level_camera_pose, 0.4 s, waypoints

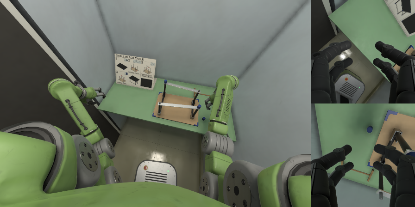R 408 621 400, 19 98 10, -98 20 -1, 39, tips 19 -27 147, 18 28 146, -18 27 146, -18 -27 146. L -372 534 409, 1 86 50, 82 -30 49, 42, tips 19 29 147, 18 -29 147, -18 -28 147, -18 29 147. Base. Camera 835, 0 83 56, 100 0 0
R602655350519598510402520499039t500500500i500500500m500500500r500500500 L407633352501586550582470549042t500500500i500500500m500500500r500500500 B500500500

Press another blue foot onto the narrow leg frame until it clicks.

R605659350514598513405510530039 L407634352501587550582470549042i500499500
